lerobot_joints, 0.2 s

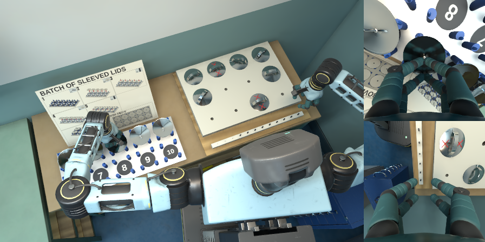R joints 60 74 -56 121 85 -98 30, 400 -303 1007, 0 0 -100, 97 26 0, 25, tips 19 -21 131, 19 21 131, -19 20 131, -19 -21 131. L joints 47 98 -71 107 89 -65 -35, 345 484 888, 0 -1 -100, -71 71 0, 0, tips 19 7 130, 19 -8 131, -19 -5 130, -19 5 130. Torso joints 733. Base. Camera -45 227 2057, 36 -4 -93, -10 -100 0
{"right_j1.pos": 60.1, "right_j2.pos": 73.7, "right_j3.pos": -56.1, "right_j4.pos": 121.0, "right_j5.pos": 85.3, "right_j6.pos": -98.3, "right_j7.pos": 29.7, "right_grip.pos": 22, "right_thumb_x.pos": 18.8, "right_thumb_y.pos": -20.5, "right_thumb_z.pos": 131.4, "right_index_x.pos": 18.6, "right_index_y.pos": 20.8, "right_index_z.pos": 131.2, "right_middle_x.pos": -18.6, "right_middle_y.pos": 19.9, "right_middle_z.pos": 130.6, "right_ring_x.pos": -18.6, "right_ring_y.pos": -20.6, "right_ring_z.pos": 130.9, "left_j1.pos": 46.8, "left_j2.pos": 97.8, "left_j3.pos": -71.2, "left_j4.pos": 107.2, "left_j5.pos": 88.5, "left_j6.pos": -65.4, "left_j7.pos": -34.5, "left_grip.pos": 0, "left_thumb_x.pos": 18.8, "left_thumb_y.pos": 6.8, "left_thumb_z.pos": 130.4, "left_index_x.pos": 18.6, "left_index_y.pos": -7.6, "left_index_z.pos": 130.6, "left_middle_x.pos": -18.6, "left_middle_y.pos": -5.0, "left_middle_z.pos": 129.7, "left_ring_x.pos": -18.6, "left_ring_y.pos": 4.6, "left_ring_z.pos": 129.6, "t1.pos": 732.9, "forward.pos": 0.0, "left.pos": 0.0, "turn_left.pos": 0.0}

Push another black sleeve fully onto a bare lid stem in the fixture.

{"right_j1.pos": 60.2, "right_j2.pos": 73.4, "right_j3.pos": -56.1, "right_j4.pos": 120.9, "right_j5.pos": 85.4, "right_j6.pos": -98.6, "right_j7.pos": 29.8, "right_grip.pos": 23, "right_thumb_x.pos": 18.8, "right_thumb_y.pos": -20.5, "right_thumb_z.pos": 131.4, "right_index_x.pos": 18.6, "right_index_y.pos": 21.1, "right_index_z.pos": 131.2, "right_middle_x.pos": -18.6, "right_middle_y.pos": 20.0, "right_middle_z.pos": 130.7, "right_ring_x.pos": -18.6, "right_ring_y.pos": -20.7, "right_ring_z.pos": 131.7, "left_j1.pos": 46.6, "left_j2.pos": 97.8, "left_j3.pos": -71.3, "left_j4.pos": 107.4, "left_j5.pos": 88.1, "left_j6.pos": -65.0, "left_j7.pos": -34.1, "left_grip.pos": 0, "left_thumb_x.pos": 18.8, "left_thumb_y.pos": -5.7, "left_thumb_z.pos": 123.9, "left_index_x.pos": 18.6, "left_index_y.pos": 12.4, "left_index_z.pos": 119.1, "left_middle_x.pos": -18.6, "left_middle_y.pos": 12.0, "left_middle_z.pos": 118.7, "left_ring_x.pos": -18.6, "left_ring_y.pos": -12.9, "left_ring_z.pos": 118.6, "t1.pos": 732.3, "forward.pos": 0.1, "left.pos": -0.1, "turn_left.pos": 0.0}
